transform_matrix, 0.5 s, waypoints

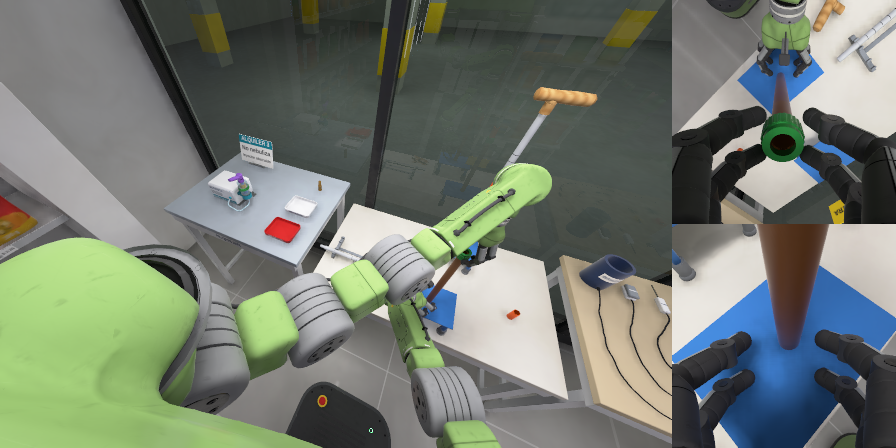R 569 -124 821, 48 -47 -74, -71 -71 0, 51, tips 19 -34 147, 18 33 147, -18 35 146, -18 -35 147. L 586 -147 1128, 2 2 -100, 69 73 3, 29, tips 18 23 146, 18 -22 146, -18 -22 146, -18 22 146. Base. Camera 103 33 1664, 60 28 -75, 42 -91 0
right matrix: 0.524 -0.706 0.477 0.569 -0.525 -0.709 -0.471 -0.124 0.671 -0.003 -0.742 0.821; gripper: 0.051; thumb: 0.019 -0.034 0.147; index: 0.018 0.033 0.147; middle: -0.018 0.035 0.146; ring: -0.018 -0.035 0.147
left matrix: -0.726 0.688 0.019 0.586 0.688 0.725 0.018 -0.147 -0.001 0.025 -1.000 1.128; gripper: 0.029; thumb: 0.018 0.023 0.146; index: 0.018 -0.022 0.146; middle: -0.018 -0.022 0.146; ring: -0.018 0.022 0.146
base: 0.000 0.000 0.000

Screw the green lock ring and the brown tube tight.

right matrix: 0.537 -0.700 0.471 0.566 -0.516 -0.714 -0.472 -0.127 0.667 0.010 -0.745 0.813; gripper: 0.052; index: 0.018 0.034 0.147; middle: -0.018 0.037 0.147; ring: -0.018 -0.034 0.147
left matrix: -0.900 -0.437 -0.011 0.587 -0.437 0.899 0.024 -0.148 0.000 0.026 -1.000 1.127; gripper: 0.030; index: 0.018 -0.023 0.146; middle: -0.018 -0.023 0.146; ring: -0.018 0.024 0.146
base: 0.001 0.000 0.000
